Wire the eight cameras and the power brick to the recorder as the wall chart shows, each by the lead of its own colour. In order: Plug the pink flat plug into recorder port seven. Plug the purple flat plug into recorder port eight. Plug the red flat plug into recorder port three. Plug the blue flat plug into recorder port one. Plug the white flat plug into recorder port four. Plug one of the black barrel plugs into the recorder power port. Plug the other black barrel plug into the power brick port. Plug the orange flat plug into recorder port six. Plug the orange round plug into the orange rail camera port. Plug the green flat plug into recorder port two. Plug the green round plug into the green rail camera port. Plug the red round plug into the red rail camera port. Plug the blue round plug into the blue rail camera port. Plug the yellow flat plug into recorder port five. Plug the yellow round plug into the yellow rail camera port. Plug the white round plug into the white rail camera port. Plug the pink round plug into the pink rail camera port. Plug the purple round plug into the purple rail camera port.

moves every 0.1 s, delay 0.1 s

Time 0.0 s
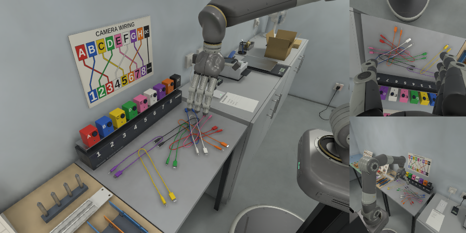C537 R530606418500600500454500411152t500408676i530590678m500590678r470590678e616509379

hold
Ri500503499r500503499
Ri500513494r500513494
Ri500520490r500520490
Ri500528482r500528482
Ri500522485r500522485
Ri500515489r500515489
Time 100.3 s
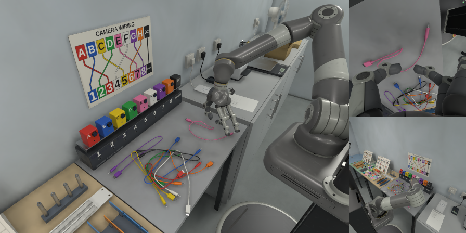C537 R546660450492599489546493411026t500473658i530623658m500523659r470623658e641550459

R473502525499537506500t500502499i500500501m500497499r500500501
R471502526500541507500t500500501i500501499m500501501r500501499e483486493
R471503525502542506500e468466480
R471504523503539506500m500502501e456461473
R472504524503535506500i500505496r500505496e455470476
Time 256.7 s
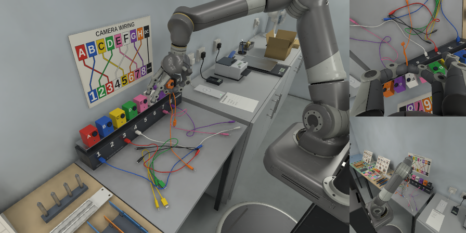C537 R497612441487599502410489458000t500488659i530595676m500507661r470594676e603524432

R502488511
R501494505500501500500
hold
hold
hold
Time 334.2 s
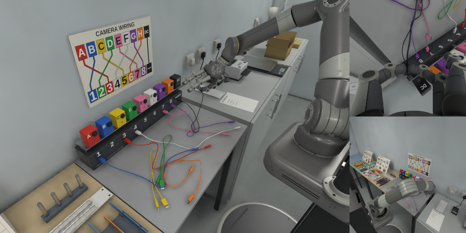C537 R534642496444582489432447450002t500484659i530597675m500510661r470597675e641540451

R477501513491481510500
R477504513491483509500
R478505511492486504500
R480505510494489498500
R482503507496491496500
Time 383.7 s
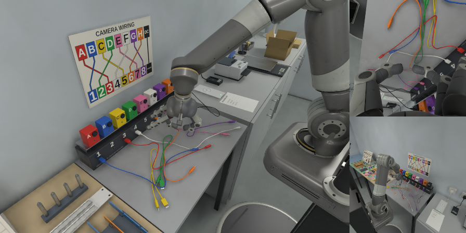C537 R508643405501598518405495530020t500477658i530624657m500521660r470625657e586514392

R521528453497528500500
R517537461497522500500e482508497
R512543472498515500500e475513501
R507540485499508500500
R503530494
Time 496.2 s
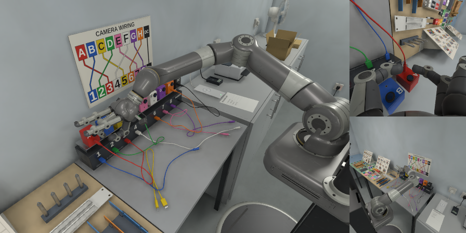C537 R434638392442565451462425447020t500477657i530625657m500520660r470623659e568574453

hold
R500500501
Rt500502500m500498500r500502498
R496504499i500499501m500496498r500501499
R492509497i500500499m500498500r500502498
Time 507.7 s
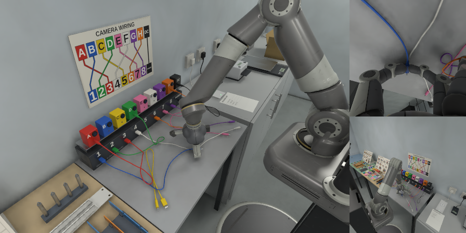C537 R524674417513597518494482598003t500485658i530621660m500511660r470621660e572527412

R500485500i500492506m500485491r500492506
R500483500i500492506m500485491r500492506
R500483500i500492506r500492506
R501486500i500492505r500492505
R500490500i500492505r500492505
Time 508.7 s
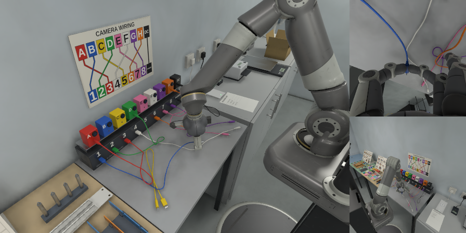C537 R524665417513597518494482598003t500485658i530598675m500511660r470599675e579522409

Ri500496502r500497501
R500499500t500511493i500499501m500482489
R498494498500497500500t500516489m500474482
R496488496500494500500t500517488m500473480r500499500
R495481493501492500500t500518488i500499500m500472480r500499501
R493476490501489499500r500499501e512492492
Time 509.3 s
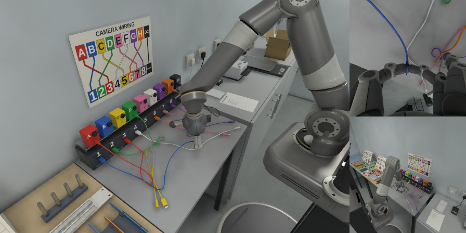C537 R523661416512597519488482598001t500485659i530596676m500510660r470596676e582520407

R489472486502485499500t500515491m500478486e512491490
R486471483502481500500t500515491r500499500
R487479483502482500500r500499500
R493491491t500516491m500478485
Rt500516490
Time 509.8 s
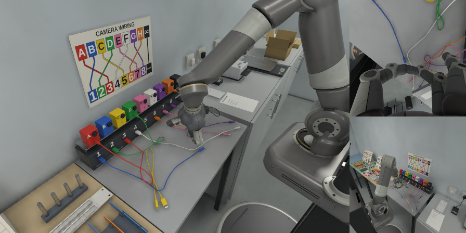C537 R517648408505597525460479589000t500488657i530595676m500505657r470595676e587516401

Rm500477484
R501500500500500500500t500513492i500494502m500480487r500495502
Rt500510493i500491503m500485490r500491503
R503503502500499500500t500506495i500498501m500490493r500498501
R507508505499497500500t500496498i500514493m500503498r500516492
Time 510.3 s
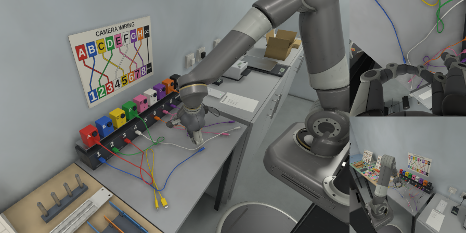C537 R517648408505597525460479589000t500488657i530589678m500505658r470589678e587516401

R512514508499495500500t500487502i500525487m500516502r500530484
R515518510498493500500t500485502i500530482m500519503r500522488
R517521512498492500500t500489502r500516489
R518522512498492500500i500514490m500507501r500510492
R517524511498492500500t500499500r500510492
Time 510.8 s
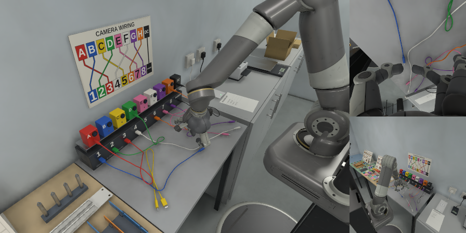C537 R525658413503597523449481584024t500475658i530620661m500523660r470617664e588517405

R515525510498493499500m500499500
R511522508499495499500t500501500
R507517505499497500500
R504510502t500501500m500499500
Rt500501500
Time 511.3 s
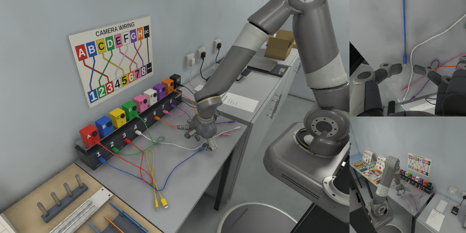C537 R531669417502598521441485579024t500475658i530625657m500523660r470624658e584520410

hold
Rt500501500m500499500
hold
hold
R500506499
R500512499
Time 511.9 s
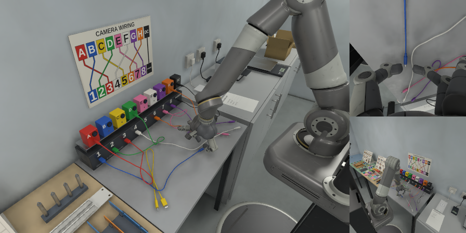C537 R531670417502598521441484579022t500476658i530625657m500521660r470624658e583520410

R499514499
R499513499
R501512500
R501510500
R500508500500499500500
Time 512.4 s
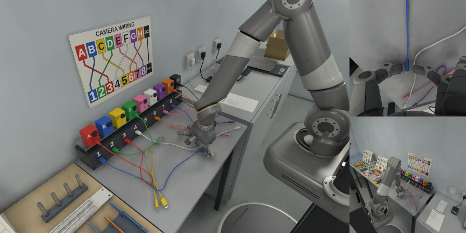C537 R531678417502598521441484579022t500476658i530625657m500521660r470624658e578524412

R500506500e495505505
R500503500
Rt500500501
hold
Rt500503501m500496500
Rt500503501
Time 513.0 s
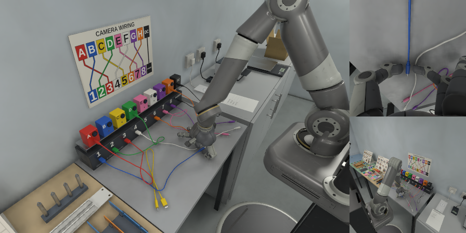C537 R531679417502598520440485579020t500477657i530625657m500521660r470624658e577525413

Rt500503501m500495500
Rt500503501m500495500
Rm500496500
Rt500503501m500495500
Rt500503501m500495500
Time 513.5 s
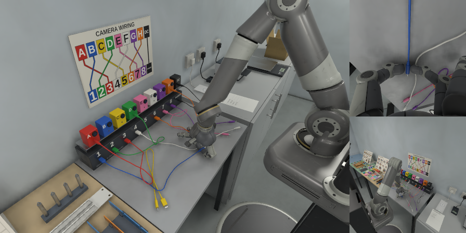C537 R531679417502598520440485579009t500482657i530625657m500515660r470624658e577525413

Rt500503501
Rt500503500m500495500
Rt500500499m500497499
Rt500502499i500497502m500495497r500498502
Ri500496503m500494497r500497503
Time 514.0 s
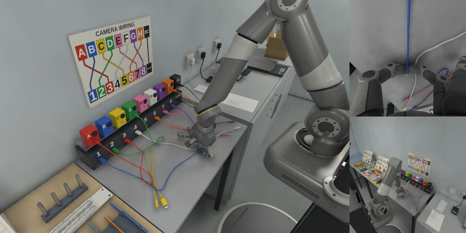C537 R531679417502598521440484579003t500484657i530625657m500511660r470624658e577525413

R500499500t500503499i500496504r500496503
R500495500i500493506m500494497r500496503
R500491500t500504498i500492506m500493496r500496503
R501490500t500505498i500494505m500492496r500493505
R501489500i500495504r500492506
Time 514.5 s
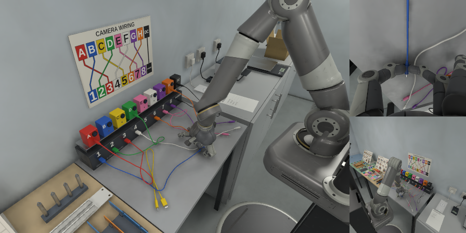C537 R531676417502598521440484579003t500484658i530615665m500510660r470618662e579523412

R500487500t500504498i500492505m500493496r500492506
R500484500i500495504r500492505
R500482500i500496503m500493496r500492505
R500484501i500494503r500492505
R500488500i500497502r500492505
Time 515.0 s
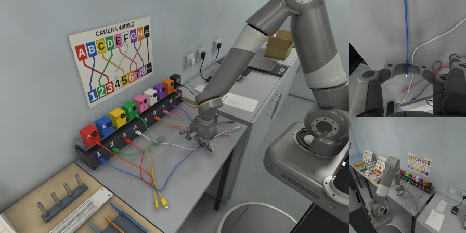C537 R531668417501598521440484579003t500484658i530609669m500510660r470606671e586519409

R499492500r500493504
Ri500497502r500496502
Ri500498501r500498501
Ri500499500r500498501
Ri500500499
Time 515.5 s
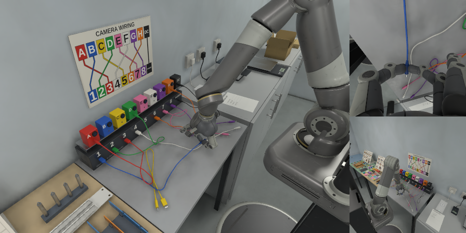C537 R530665417502598521440484579003t500484658i530603673m500510660r470599675e587518408

R499497499t500506497i500499500m500490494r500499500
R497491497500498501500t500508496i500496502m500487493
R495484495501496501500i500494503m500487492r500499500
R493478493501495501500r500498501
R488474489501493502500i500496502
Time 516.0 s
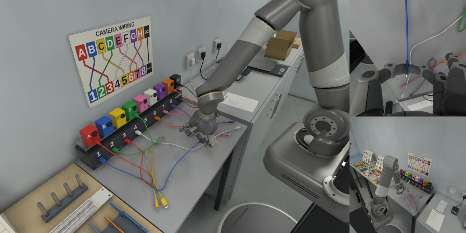C537 R529660415500598522437483576003t500484658i530600674m500510660r470597675e592515405

R484472485501490502500t500509495i500496501m500485491
R479472480500486503500i500497501m500486492r500499500
R475475477500482503500t500510494m500484490
R472477475500479503500t500512493m500481488
R470478473500477504500t500513492m500479486
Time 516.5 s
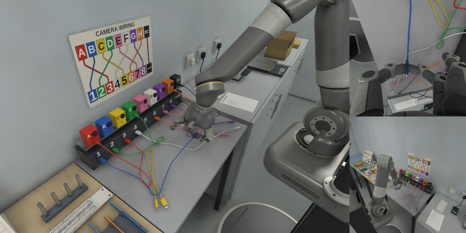C537 R518645405489597521420479557002t500484658i530595676m500510660r470595676e598511397

R468477472501476504500t500515491m500477484e503499499
R467477471501475504500m500476483
R466480474499475505500t500516490i500501500m500475482r500501499
R466485479498475506500m500474482r500502499
R468490485497475507500t500517489m500473481
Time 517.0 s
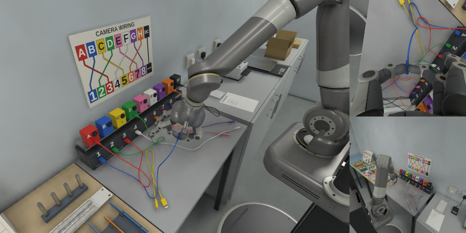C537 R499633389473595513405471514002t500485658i530596676m500511661r470595676e597512399

R469494490496475508500
R469497493496475508500m500472479r500499501
R469498494496475507500e487521544
R469499494496475507500e485527550
R469499496495475508500i500499500
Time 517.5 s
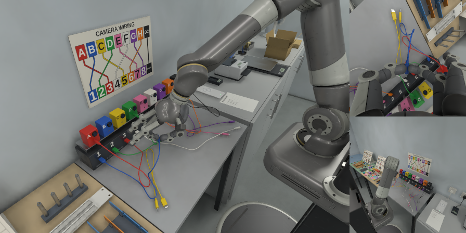C537 R481630383460591490414459470002t500485658i530596676m500510661r470596676e590521419

R468501499495476508500e481537549
R465505505495478508500e478540542
R465510511493481507500e478545540
R468514519492484507500e481550539
R472516524493486507500e485553537
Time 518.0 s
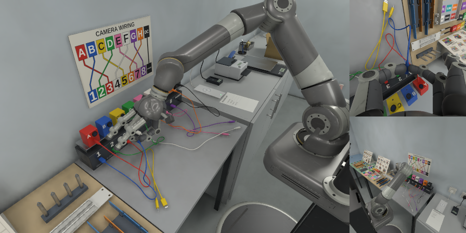C537 R462633385458583463439444444002t500485658i530595676m500510661r470595676e579545442

R475515524493488506500
R477514521494490505500
R479514520496493504500
R481511517497497503500
R483509515498499502500
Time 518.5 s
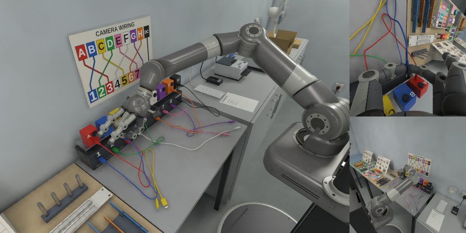C537 R449641397460574447456433440002t500485658i530595676m500510661r470595676e571569453

R485507513498500501500i500499501m500474481r500499500
R487506511t500513492i500496502m500479485r500496501
R491504507499500501500t500510494i500494502m500484489r500495502
Rt500508495i500497501m500485491r500497501
R500500501500501501500i500501500r500501500
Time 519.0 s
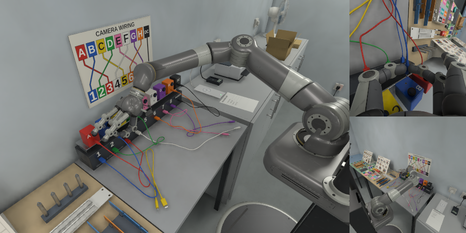C537 R442644402459572444458430442002t500485658i530590678m500510661r470591678e567575453

Ri500503499
hold
hold
R496499504500499499500
R492499507i500501499r500501499
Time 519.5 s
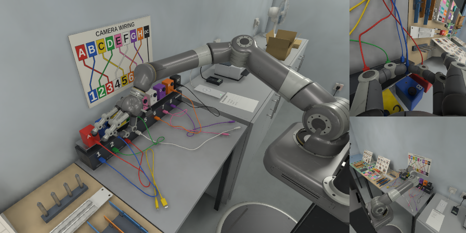C537 R442644402458572444458430442002t500485658i530593677m500510661r470593677e567575453

R492500506
R495500504
R496499504
R496500503
R496500502
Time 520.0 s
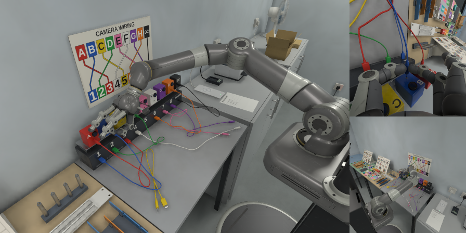C537 R438644405459572444458431442002t500485658i530594676m500510661r470594676e564577451

R497500502
R497500503
R496500504t500509495i500501500m500484490
R495500504t500511494m500482488
R495500504t500513492m500479485
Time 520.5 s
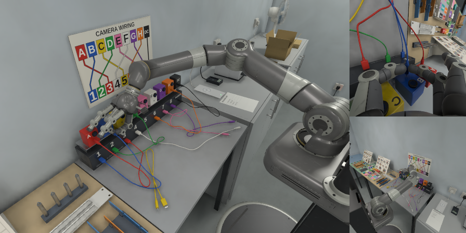C537 R437643406459572444458431442002t500485658i530594676m500510661r470594676e562578450

Rt500514491m500477483
Rt500516490m500474481
Rt500518489m500472479
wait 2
R499500501
R500500501t500513492m500478485
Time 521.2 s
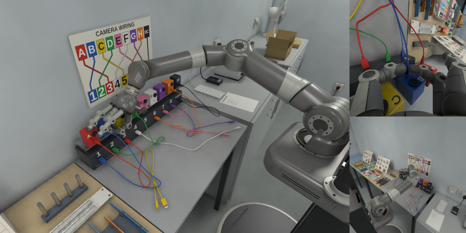C537 R437644407459572444458431442002t500485658i530595676m500510661r470594676e562578450

Rt500505497m500492495
Rt500499500m500501500
Rt500497500m500502500
R500500500t500496500m500504500
Rt500495500m500505500
Rt500495500i500514493m500507500r500514493
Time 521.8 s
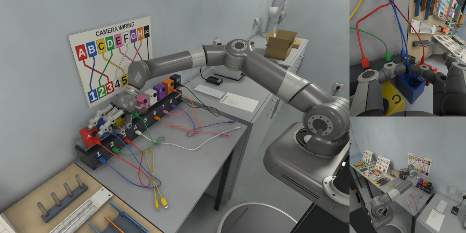C537 R436644407459572444458431442007t500482658i530595676m500513661r470594676e562578450

Rt500497499i500520489m500505499r500520489
Ri500523486
Ri500516489r500518488
Ri500511491
R504500498500503504500r500509492
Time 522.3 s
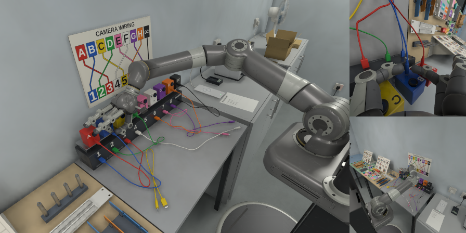C537 R437644407459572444458431442016t500479657i530619662m500518660r470618663e562578450

R507500496500507508500i500503497r500504496
R510499496500509510500i500505496
R509499495500508510500r500505496
R506502493500505506500r500505496
R503503493i500501499
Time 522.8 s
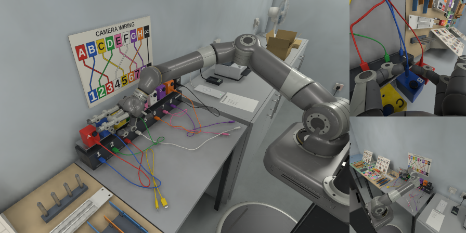C537 R440644404443565450461425447016t500479657i530624658m500519660r470621660e574574457

R501502496
hold
hold
R500500500t500505501m500495500
hold
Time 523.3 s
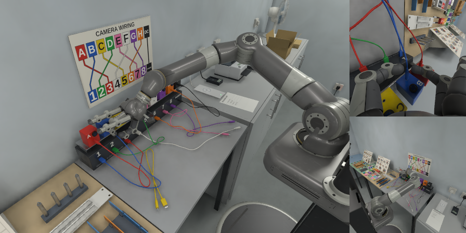C537 R440644403442565451461425447016t500479657i530625657m500519660r470625657e574574457

Rt500505500m500495500
Rt500504500m500495500
Rt500504500m500495500
Rm500495500
Rt500504500m500495500
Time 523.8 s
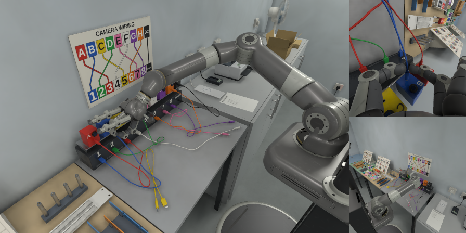C537 R440645403442565451461425447002t500485658i530625657m500511660r470625657e574574457

Rt500504500
R500499501t500502499m500499499
R500498502t500503497i500498502m500494496r500498501
R500498502t500504497i500496503m500493496r500497503
R499499502r500495504
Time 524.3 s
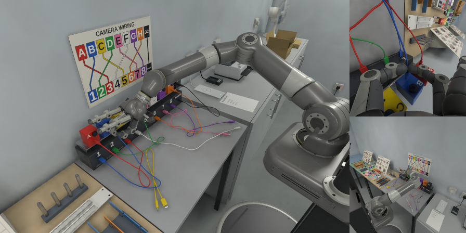C537 R441644403442565451461425447000t500487658i530624658m500509660r470623658e574573457

R497499502i500497502r500495504
R496500503i500497503r500498502
R495500505
R494500506i500497503r500505496
R494500507i500499500m500492496
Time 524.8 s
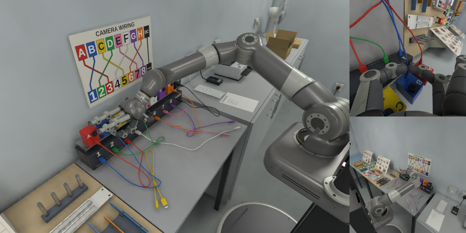C537 R440644404442565450461425447000t500487658i530619662m500509661r470618663e573574457

R494500507
R493499508t500505497m500491495r500499500
R492500509
R492500509t500507496i500504497m500490494
hold
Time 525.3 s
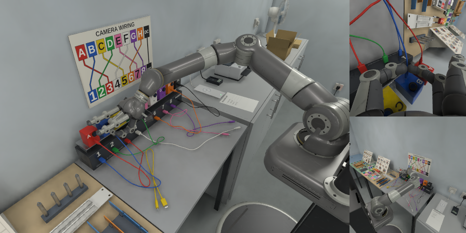C537 R439644404443565450461425447000t500487658i530614666m500508661r470615665e572575456

Ri500504497m500488493r500503497
hold
Rt500508495i500499500m500487492r500504497
R492499510
R490499511t500509494m500485491r500504497
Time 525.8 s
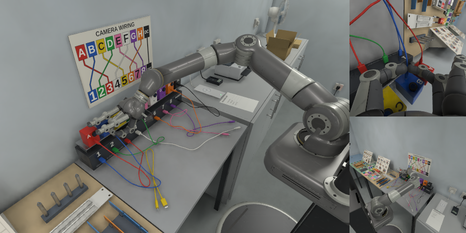C537 R439644404443565450461425447000t500487658i530616664m500508661r470612667e572575457

Rt500510494i500495504
Ri500493505m500484490r500501499
hold
Rt500511494i500497502m500482489
Rt500511493i500497501r500502498
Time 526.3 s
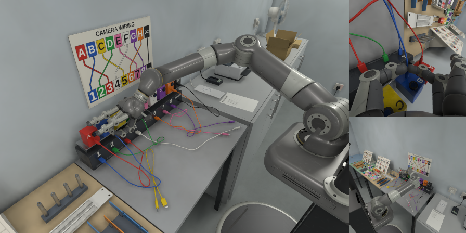C537 R438644405443565450461425447000t500487658i530609669m500508660r470612668e572576456

Rt500512493i500497502m500481488r500502498
hold
R494499507t500510494i500501500m500483489r500503498
R499498505t500503496i500508495m500494494e504502503
R502498502t500493500i500514490m500507498r500511491e506500504
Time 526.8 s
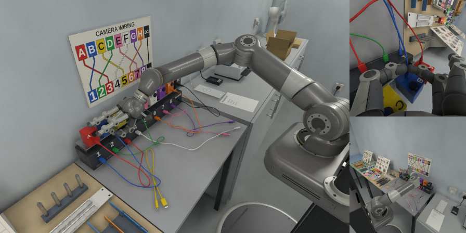C537 R438644405443565450461425447000t500487658i530608670m500508661r470608670e573576457

R504499500t500490501i500513490m500512499e505497502
R505499499t500490501i500510492m500514500
R504499499t500494500i500507494m500509501
R503496501m500503501
R506493504
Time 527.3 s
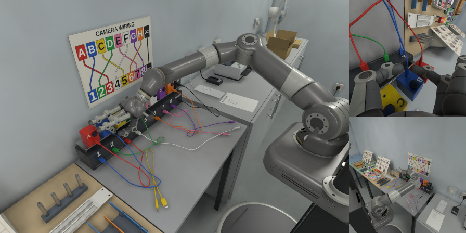C537 R440643405442565451461425447020t500477658i530624658m500521660r470613667e575574458

R510489506
R513486507
R511489505
R506495502
hold
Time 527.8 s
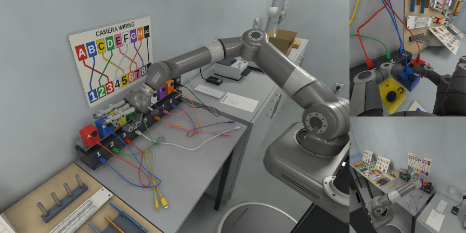C537 R445638408442565451461425447020t500477658i530625657m500521660r470613667e580570459

hold
hold
R504496496502503498500t500501500r500512490
R508491491504506495500t500503499i500499501m500497498r500511491
R512485486506508493500t500502500i500500499m500498500r500510491e501453475
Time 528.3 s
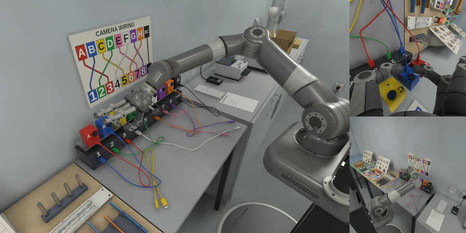C537 R447636406442568455456428447019t500478657i530625657m500520660r470619662e580563456

R514484484508510491500t500503499i500499501m500496498r500504496e500446465
R515484483509511490500t500504498i500496503m500494497r500499501e499443456
R516484482509512489500t500506498i500494505m500491496r500495504e499445449
R516484482509512489500t500499501i500495504m500502502r500498501e499452446
R517486481508516489500i500505496r500505495e498457442
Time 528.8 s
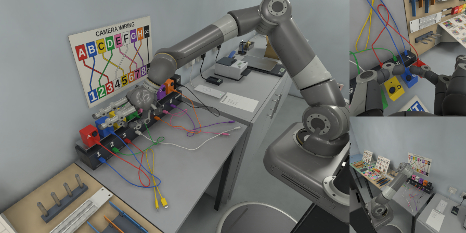C537 R455627397449583479433446449007t500483656i530618663m500513657r470617664e581534432

R519490478506524487500r500508493e498463438
R519492478504530488500
R517496480501535489500
R516500483499538490500
R515504483498539491500
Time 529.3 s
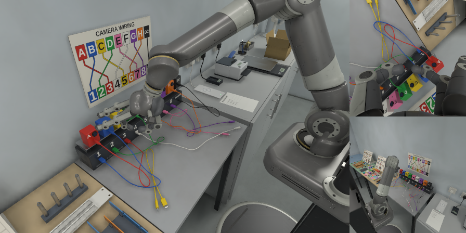C537 R466625387465593508406465497016t500479658i530624658m500519660r470624657e578521403

R514506483498540491500
R514507483498540490500
R514509483498540490500
R513512484498540490500e472517487
R512514484498540491500e473518491
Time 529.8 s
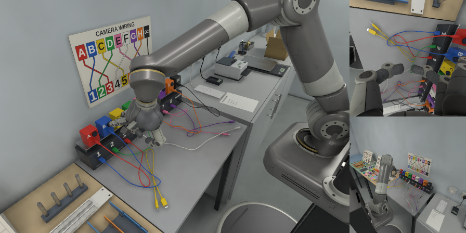C537 R474628378493598520428481567016t500479658i530624658m500519660r470624657e567525391

R511518485497540494500
R511520484497540497500
R511522484498540500500
R509525486498540501500
R507526488498541501500
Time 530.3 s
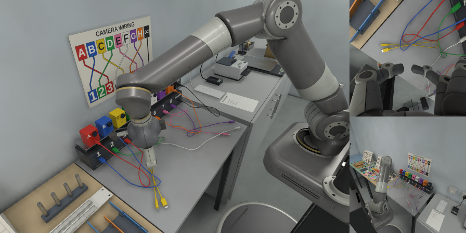C537 R480640370511599513497488599016t500479658i530624658m500519660r470624657e559531387

R506526488497541501500
R505526489497541502500
R505527490498540502500
R505528491498538502500e495505502
R505529493499533502500
